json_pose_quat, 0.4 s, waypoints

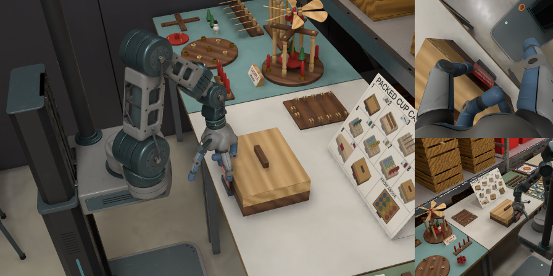R 332 -64 82, 7 -14 -99, -2 99 -14, 66, tips 0 -43 158, 106 0 151, 0 42 160, 24 0 99. Base. Camera 81 -1197 1142, 14 77 -63, 97 -24 -7
{"arm": {"position": [0.332, -0.064, 0.082], "rotation": [0.032, -0.012, 0.997, -0.069], "gripper": 0.066, "thumb": [0.000, -0.043, 0.158], "index": [0.106, 0.000, 0.151], "middle": [0.000, 0.042, 0.160], "ring": [0.024, 0.000, 0.099]}, "base": [0.000, 0.000, 0.000]}

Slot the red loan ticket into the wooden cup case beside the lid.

{"arm": {"position": [0.333, -0.064, 0.079], "gripper": 0.051, "thumb": [0.000, -0.038, 0.157], "index": [0.107, 0.000, 0.151], "middle": [0.000, 0.035, 0.158]}}
